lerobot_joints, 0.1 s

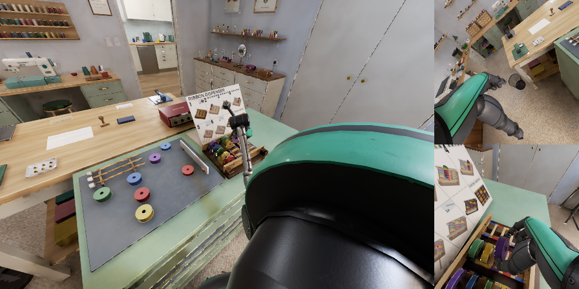R joints 13 11 39 107 -19 -83 66, 424 -598 123, 43 -8 -90, -19 -98 -1, 33, tips 15 14 124, 15 78 125, 6 45 63, -10 43 56, -22 41 51. L joints -14 86 62 107 90 -98 14, 396 451 455, 0 0 -100, -100 0 0, 96, tips 15 12 123, 21 -106 124, 4 -106 125, -13 -107 122, -28 -104 102. Torso joints 344. Base. Head -48 37. Camera 102 -64 563, 50 -59 -63, -74 -67 4
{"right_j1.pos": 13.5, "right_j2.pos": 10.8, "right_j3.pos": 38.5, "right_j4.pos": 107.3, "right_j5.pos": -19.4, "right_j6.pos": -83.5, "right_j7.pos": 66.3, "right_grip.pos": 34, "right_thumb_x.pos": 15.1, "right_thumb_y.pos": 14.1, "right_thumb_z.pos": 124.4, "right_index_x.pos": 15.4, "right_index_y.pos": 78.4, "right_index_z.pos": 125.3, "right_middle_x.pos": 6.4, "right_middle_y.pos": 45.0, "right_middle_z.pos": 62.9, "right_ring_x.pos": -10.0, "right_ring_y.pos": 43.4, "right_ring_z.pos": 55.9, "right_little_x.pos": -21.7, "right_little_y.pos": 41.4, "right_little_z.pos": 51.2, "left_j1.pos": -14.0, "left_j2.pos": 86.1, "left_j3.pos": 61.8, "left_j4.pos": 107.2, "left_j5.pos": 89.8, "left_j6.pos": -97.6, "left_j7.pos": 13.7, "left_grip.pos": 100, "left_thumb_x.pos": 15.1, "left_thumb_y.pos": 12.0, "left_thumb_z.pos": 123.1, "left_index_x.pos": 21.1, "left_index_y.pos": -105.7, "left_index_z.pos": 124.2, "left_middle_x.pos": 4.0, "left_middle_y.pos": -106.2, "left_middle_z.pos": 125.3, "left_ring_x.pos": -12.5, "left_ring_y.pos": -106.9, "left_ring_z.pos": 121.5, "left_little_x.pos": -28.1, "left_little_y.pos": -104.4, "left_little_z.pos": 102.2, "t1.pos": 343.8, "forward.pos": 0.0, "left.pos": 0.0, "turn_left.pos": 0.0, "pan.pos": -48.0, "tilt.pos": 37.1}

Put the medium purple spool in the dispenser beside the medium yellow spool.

{"right_j1.pos": 11.3, "right_j2.pos": 12.0, "right_j3.pos": 36.9, "right_j4.pos": 105.3, "right_j5.pos": -18.3, "right_j6.pos": -81.5, "right_j7.pos": 69.7, "right_grip.pos": 18, "right_thumb_x.pos": 16.2, "right_thumb_y.pos": 26.5, "right_thumb_z.pos": 122.4, "right_index_x.pos": 16.2, "right_index_y.pos": 67.1, "right_index_z.pos": 123.5, "right_middle_x.pos": 6.4, "right_middle_y.pos": 44.3, "right_middle_z.pos": 62.5, "right_ring_x.pos": -10.2, "right_ring_y.pos": 43.7, "right_ring_z.pos": 55.6, "right_little_x.pos": -21.1, "right_little_y.pos": 40.6, "right_little_z.pos": 52.0, "left_j1.pos": -13.9, "left_j2.pos": 86.2, "left_j3.pos": 61.9, "left_j4.pos": 107.1, "left_j5.pos": 89.9, "left_j6.pos": -97.7, "left_j7.pos": 13.7, "left_grip.pos": 100, "left_thumb_x.pos": 15.1, "left_thumb_y.pos": 12.0, "left_thumb_z.pos": 123.1, "left_index_x.pos": 21.1, "left_index_y.pos": -105.7, "left_index_z.pos": 124.2, "left_middle_x.pos": 4.0, "left_middle_y.pos": -106.2, "left_middle_z.pos": 125.3, "left_ring_x.pos": -12.5, "left_ring_y.pos": -106.9, "left_ring_z.pos": 121.5, "left_little_x.pos": -28.1, "left_little_y.pos": -104.4, "left_little_z.pos": 102.2, "t1.pos": 343.0, "forward.pos": 0.0, "left.pos": 0.1, "turn_left.pos": 0.0, "pan.pos": -47.9, "tilt.pos": 37.1}
